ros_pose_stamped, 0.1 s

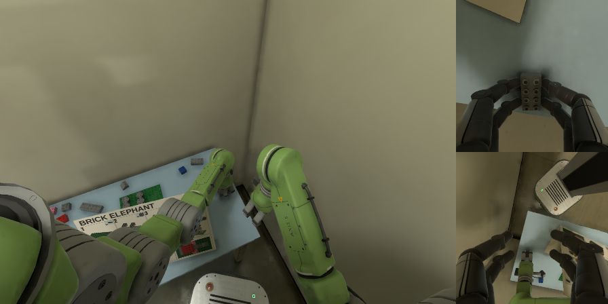R 344 -54 312, 0 0 -100, -77 63 0, 60, tips 18 -38 146, 18 37 147, -18 37 147, -18 -38 147. L 523 109 24, 0 0 -100, 72 70 0, 30, tips 18 21 147, 18 -25 147, -18 -23 147, -18 22 147. Base. Camera 105 12 929, 57 10 -81, 17 -99 0
right_pose: {position: {x: 0.3442, y: -0.0540, z: 0.3125}, orientation: {x: 0.428, y: -0.904, z: 0.000, w: 0.001}}
right_gripper: {position: 0.0596}
right_thumb: {thumb_x: 0.0184, thumb_y: -0.0381, thumb_z: 0.1464}
right_index: {index_x: 0.0184, index_y: 0.0375, index_z: 0.1465}
right_middle: {middle_x: -0.0184, middle_y: 0.0375, middle_z: 0.1465}
right_ring: {ring_x: -0.0184, ring_y: -0.0380, ring_z: 0.1465}
left_pose: {position: {x: 0.5225, y: 0.1094, z: 0.0243}, orientation: {x: -0.390, y: -0.921, z: -0.002, w: 0.001}}
left_gripper: {position: 0.0297}
left_thumb: {thumb_x: 0.0183, thumb_y: 0.0208, thumb_z: 0.1469}
left_index: {index_x: 0.0184, index_y: -0.0248, index_z: 0.1472}
left_middle: {middle_x: -0.0184, middle_y: -0.0233, middle_z: 0.1471}
left_ring: {ring_x: -0.0184, ring_y: 0.0220, ring_z: 0.1470}
base: {forward: 0.0000, left: 0.0000, turn_left: 0.000}

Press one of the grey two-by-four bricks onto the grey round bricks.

right_pose: {position: {x: 0.3441, y: -0.0540, z: 0.3125}, orientation: {x: 0.428, y: -0.904, z: 0.001, w: 0.001}}
right_gripper: {position: 0.0598}
right_thumb: {thumb_x: 0.0184, thumb_y: -0.0387, thumb_z: 0.1468}
right_index: {index_x: 0.0184, index_y: 0.0377, index_z: 0.1466}
right_middle: {middle_x: -0.0184, middle_y: 0.0377, middle_z: 0.1466}
right_ring: {ring_x: -0.0184, ring_y: -0.0385, ring_z: 0.1466}
left_pose: {position: {x: 0.5194, y: 0.1207, z: 0.0416}, orientation: {x: -0.378, y: -0.926, z: -0.002, w: 0.001}}
left_gripper: {position: 0.0109}
left_thumb: {thumb_x: 0.0183, thumb_y: -0.0022, thumb_z: 0.1379}
left_index: {index_x: 0.0184, index_y: 0.0042, index_z: 0.1352}
left_middle: {middle_x: -0.0184, middle_y: 0.0047, middle_z: 0.1351}
left_ring: {ring_x: -0.0184, ring_y: -0.0050, ring_z: 0.1350}
